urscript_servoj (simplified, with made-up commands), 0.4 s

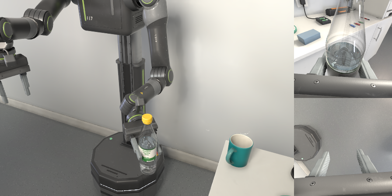R joints 78 -11 31 8 -103 136, 676 26 288, 0 0 -100, 94 -34 0, 57. L joints 7 13 89 -49 -52 67, 579 451 125, 66 68 -31, 71 -70 0, 56. Torso joints 820. Camera 1107 703 673, -77 -38 -51, -43 90 -1
right: servoj([1.3557, -0.1836, 0.5371, 0.1404, -1.8018, 2.3755])
right: rq_move(122)
left: servoj([0.1254, 0.2218, 1.5476, -0.8561, -0.9103, 1.1776])
left: rq_move(126)
set_torso([0.820])

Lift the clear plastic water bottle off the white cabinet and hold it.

right: servoj([1.3549, -0.1841, 0.5388, 0.1398, -1.8021, 2.3759])
left: servoj([0.1085, 0.0838, 1.5921, -0.7709, -0.6821, 0.9085])
left: rq_move(136)
